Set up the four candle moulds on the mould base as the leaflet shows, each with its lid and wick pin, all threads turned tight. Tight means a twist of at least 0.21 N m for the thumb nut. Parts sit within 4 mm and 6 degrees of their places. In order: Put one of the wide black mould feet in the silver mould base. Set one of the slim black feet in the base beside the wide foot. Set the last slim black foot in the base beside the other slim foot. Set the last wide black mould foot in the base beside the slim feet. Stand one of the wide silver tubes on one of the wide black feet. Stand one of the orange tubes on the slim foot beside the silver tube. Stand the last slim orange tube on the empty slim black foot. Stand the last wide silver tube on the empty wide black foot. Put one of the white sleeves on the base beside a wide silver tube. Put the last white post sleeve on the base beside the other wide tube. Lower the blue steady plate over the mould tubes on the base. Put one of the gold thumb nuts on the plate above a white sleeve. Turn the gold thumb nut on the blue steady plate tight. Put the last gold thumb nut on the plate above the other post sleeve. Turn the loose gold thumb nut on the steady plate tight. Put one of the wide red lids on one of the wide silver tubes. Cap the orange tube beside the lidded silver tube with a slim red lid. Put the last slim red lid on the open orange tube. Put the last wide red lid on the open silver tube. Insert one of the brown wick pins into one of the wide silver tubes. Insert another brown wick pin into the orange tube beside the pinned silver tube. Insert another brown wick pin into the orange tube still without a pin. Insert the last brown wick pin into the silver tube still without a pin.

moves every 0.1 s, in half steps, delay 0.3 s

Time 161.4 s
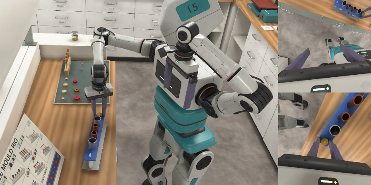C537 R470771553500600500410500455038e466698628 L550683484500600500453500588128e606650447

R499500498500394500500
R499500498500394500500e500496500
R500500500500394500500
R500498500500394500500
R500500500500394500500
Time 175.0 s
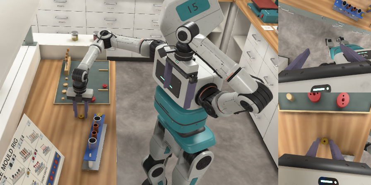C537 R443792571500600500600500496043e470708640 L550683484500600500453500588128e606650447

hold
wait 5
R502480499500494500500
R504454492500488500500e498478497
R506432472500478500500e493470488
R511424453500466500500e489470470
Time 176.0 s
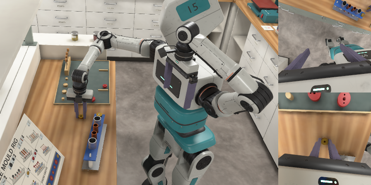C537 R443792571500600500600500497029e470709639 L550683484500600500453500588128e606650447

R518430435502458499500e482476451
R520438423502454499500e479476435
R523448416500448500500e481476428
R525456412500444500500
R525462409500442500500
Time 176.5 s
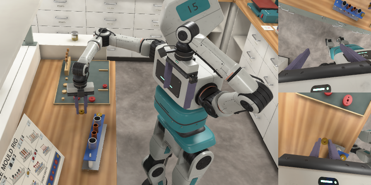C537 R447774559500600500597500526029e467702633 L550683485500600500453500588128e606650447

R525466406497442500500
R525470406497440500500
R524470405500440500500
R526472403500440500500
R526474403498440501500
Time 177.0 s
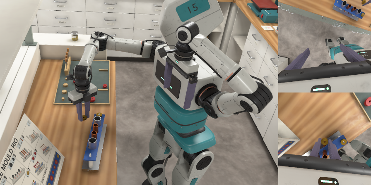C537 R454763534500600500569500572029e464697611 L550683484500600500453500588128e606650447

R526478403498442501500
R526484403498446501500
R526492403498450501500
R524502405498452501500
R521522417498460501500
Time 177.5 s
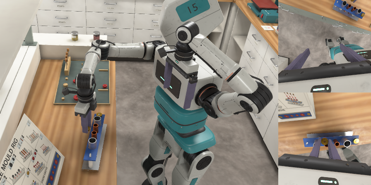C537 R461756508501600501519499598029e468694585 L550683485500600500453500588128e606650447

R516538436498470501500
R509540463498480501500
R502536483498486501500
R499520496
R500506500
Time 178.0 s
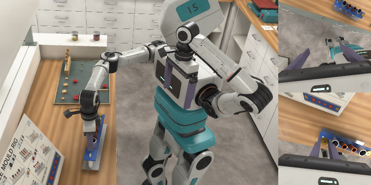C537 R467761486500600501482499598029e480696561 L550683484500600500453500588128e606650447

hold
R500500500500500500500
R500502500
R500506500
R500512500
R500512500
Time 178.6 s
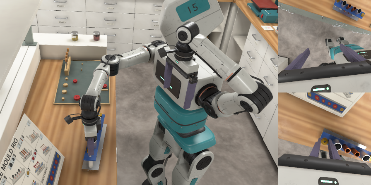C537 R467765485500600500478500597029e482699559 L550683484500600500453500588128e606650447

R500512500
R500510500
R500510500
R500506500
hold
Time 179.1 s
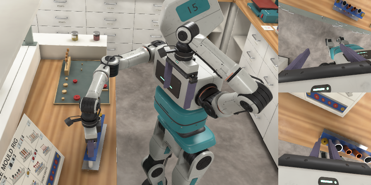C537 R467768485500600500478500598029e482700559 L550683484500600500453500588128e606650447

hold
R500504500
R500508500
R500510500
R500508500500508500500
R500504500500546500500
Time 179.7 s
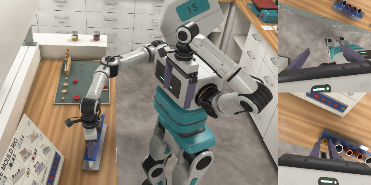C537 R467769485500600500478500598029e481701559 L550683484500600500453500588128e606650447

R499504498500586500500
R499504498500604500500
R499504498500608500500
R499504498500608500500
R499504498500608500500
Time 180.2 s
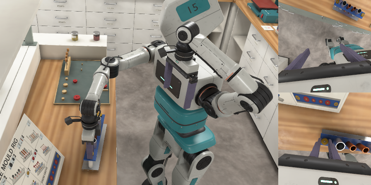C537 R467770485500600500511500599029e482702559 L550683485500600500453500588128e606650447

R499504498500608500500
R499504498500610500500
R499504498500610500500
R499504498500608500500
R499504498500608500500
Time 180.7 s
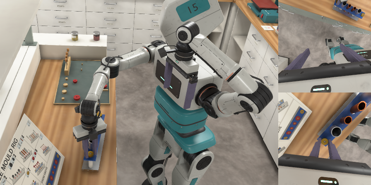C537 R467770485500600500590500543029e482702558 L550683485500600500453500588128e606650447

R499504498500610500500
R499504498500610500500
R500504500500608500500
R500504500500608500500
R500504500500608500500
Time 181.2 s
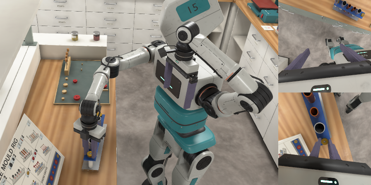C537 R467770485500600500584500445029e482701558 L550683485500600500453500588128e606650447

R500504500500608500500
R500504500500610500500
R500504500500610500500
R500504500500608500500
R500504500500608500500
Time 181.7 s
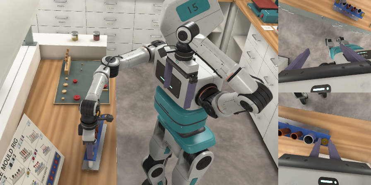C537 R467770485500600500498500400029e482701559 L550683485500600500453500588128e606650447

R500504500500608500500
R500504500500598500500
R500504500500580500500
R500504500500546500500
R500504500500516500500
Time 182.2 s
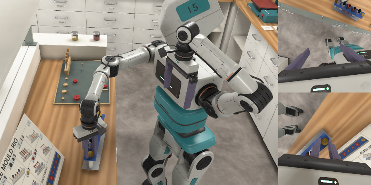C537 R467770485500600500413500450029e482700559 L550683485500600500453500588128e606650447

R500504500500504500500
hold
R500504500500500500510
R500504500500500500509
hold
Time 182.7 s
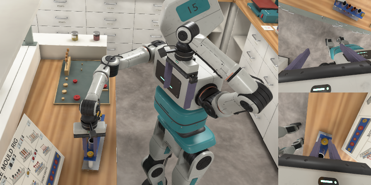C537 R467770485500600500401500486029e481700559 L550683485500600500453500588128e606650447

hold
hold
hold
R500498500500492500500
R499498498500452500500
R499498498500408500500
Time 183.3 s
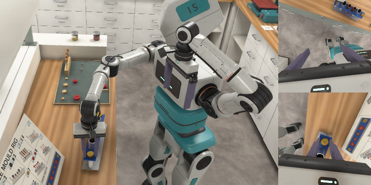C537 R467771485500600500401500486039e481700559 L550683484500600500453500588128e606650447

R500498500500390500500
R500498500500386500500
R499500498500384500500
R499500498500384500500
R500500500500386500500
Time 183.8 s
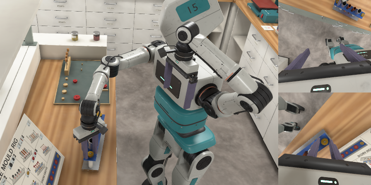C537 R467770485500600500432500427038e482701559 L550683484500600500453500588128e606650447

R502500499500386500500
R502500499500384500500
R502502499500384500500
R500502500500386500500
R500500500500386500500
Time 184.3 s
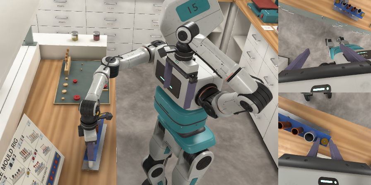C537 R467770485500600500534500406038e482701558 L550683484500600500453500588128e606650447

R500500500500384500500
R502500499499384498500
R502500499499386498500
R500500500500386500500
R500500500500384500500
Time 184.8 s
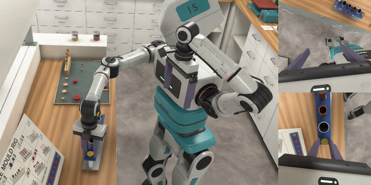C537 R467771485500600500599500488038e482702558 L550683484500600500453500588128e606650447

R500500500500384500500
R501500502500386500500
R501500502500386500500
R500500500500386500500
R498500501500384500500
